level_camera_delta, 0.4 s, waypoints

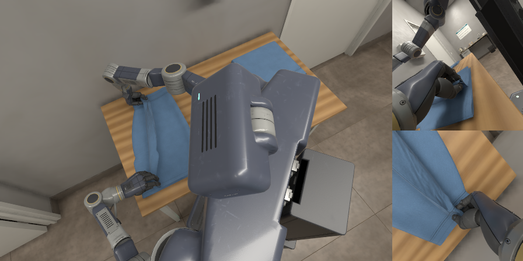R -326 960 671, 65 68 34, -60 73 -31, 0, tips 17 42 123, 22 58 127, 1 53 125, -12 47 122, -27 49 109. L -236 959 241, 59 75 30, -67 66 -34, 0, tips 16 -43 123, 22 -56 126, 2 -55 126, -13 -48 122, -28 -49 109. Base. Camera 1794, -6 89 45, 100 7 0

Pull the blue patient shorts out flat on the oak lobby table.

R499503499501500499500t504539475i497470485m504487493r500500500l500500500 L498505499500500499500t506462476i498526487m503514493r500501500l500500500 B500500500
